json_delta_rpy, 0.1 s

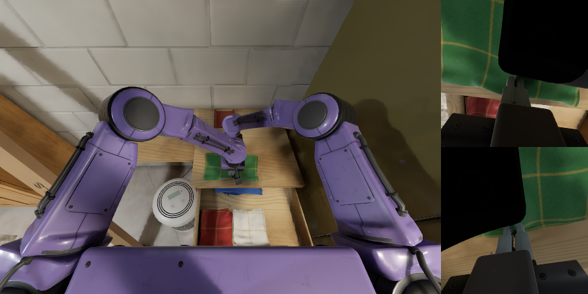R 550 -55 888, 0 0 -100, 2 100 0, 9. L 437 -52 889, 8 0 -100, -3 -100 0, 3. Base. Head 0 54. Camera 123 0 1530, 58 0 -81, 0 -100 0

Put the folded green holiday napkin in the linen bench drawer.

{"right": {"position": {"x": 0.1, "y": 0.3, "z": -0.8}, "grip": 0.25}, "left": {"position": {"x": 0.3, "y": 0.0, "z": -0.8}, "grip": 0.00}}
